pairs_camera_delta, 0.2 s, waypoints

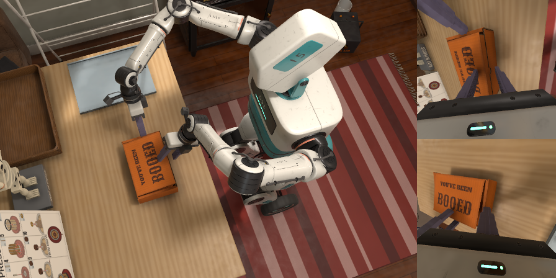R -251 -25 1613, 10 71 70, -30 -65 70, 0. L -152 65 1571, -45 44 78, 83 -10 54, 50. Base. Camera 1588, 4 -35 -93

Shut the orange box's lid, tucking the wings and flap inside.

R: position x=+0 y=+2 z=+9 rotation rx=+0.9 ry=-0.1 rz=+0.1 | L: position x=-1 y=+7 z=+18 rotation rx=+0.6 ry=-0.2 rz=-0.3 grip=-3 | base forward=+0 left=+0 turn_left=+0.0
